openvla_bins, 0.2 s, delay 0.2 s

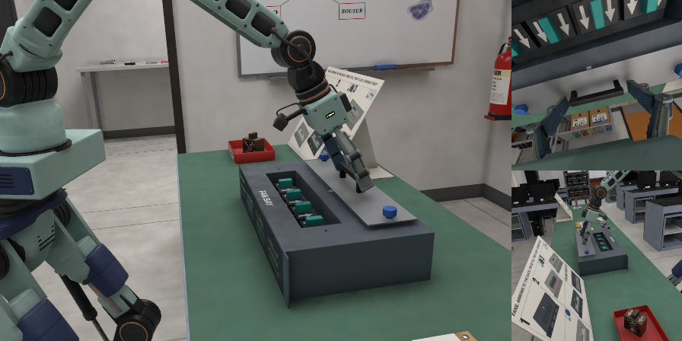R 197 9 904, 46 82 34, -17 -30 94, 124. Camera 332, -4 -95 -32

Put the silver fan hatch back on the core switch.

128 128 127 128 128 128 165
